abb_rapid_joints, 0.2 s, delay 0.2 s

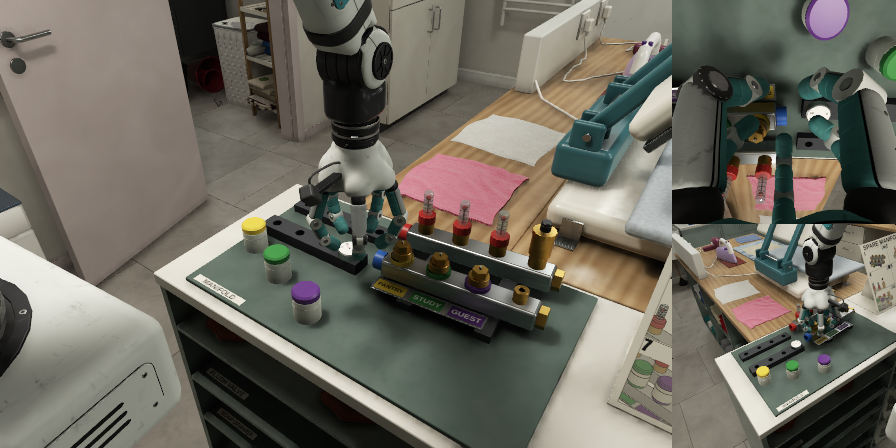R joints 3 34 115 0 31 -37, 535 -27 126, 1 0 -100, 84 55 1, 51, tips 0 -34 147, 32 -10 146, 19 27 146, -20 27 147, -32 -10 147. Torso joints 844. Base. Camera 40 -318 538, 69 46 -56, 53 -85 -3
MoveAbsJ [3.3,33.7,114.9,-0.1,30.9,-36.6], vmax, fine, tool0;
g_MoveTo 51.3;
Set_thumb [0.0,-34.1,146.7];
Set_index [31.5,-10.1,146.3];
Set_middle [19.4,27.1,146.5];
Set_ring [-19.7,27.1,146.9];
Set_little [-31.6,-10.4,146.6];
Set_torso [844.0];
Set_base [0.0,0.0,0.0];

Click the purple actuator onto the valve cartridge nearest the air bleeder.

MoveAbsJ [-1.9,29.6,126.2,0.0,24.2,-29.5], vmax, fine, tool0;
g_MoveTo 54.0;
Set_thumb [0.0,-34.9,146.7];
Set_index [32.9,-10.6,146.3];
Set_middle [20.2,28.3,146.5];
Set_ring [-20.6,28.2,146.9];
Set_little [-33.0,-10.8,146.6];
Set_base [-0.1,0.1,0.0];
